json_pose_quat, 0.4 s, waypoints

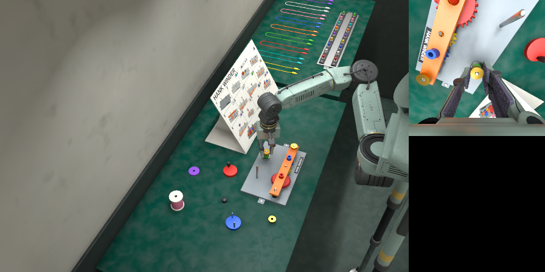R 619 -77 68, -1 0 -100, 88 48 0, 25. Base. Camera 300 1018 1361, 33 -60 -73, -91 -42 -6
{"arm": {"position": [0.619, -0.077, 0.068], "rotation": [0.003, -0.509, -0.861, 0.001], "gripper": 0.025}, "base": [0.000, 0.000, 0.000]}

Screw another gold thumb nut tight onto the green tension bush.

{"arm": {"rotation": [0.002, -0.493, -0.870, 0.001], "gripper": 0.000}}
